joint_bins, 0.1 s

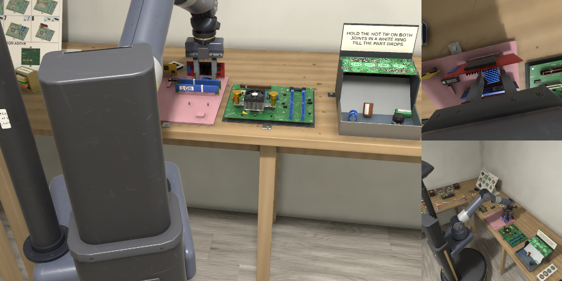R joints 25 58 59 0 63 -9, 587 -242 833, 0 1 -100, -27 -96 -1, 39. Torso joints 463. Base. Camera -712 -55 1469, 82 -12 -55, -17 -98 -3

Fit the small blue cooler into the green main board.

128 129 127 128 128 128 91 128 128 128 128
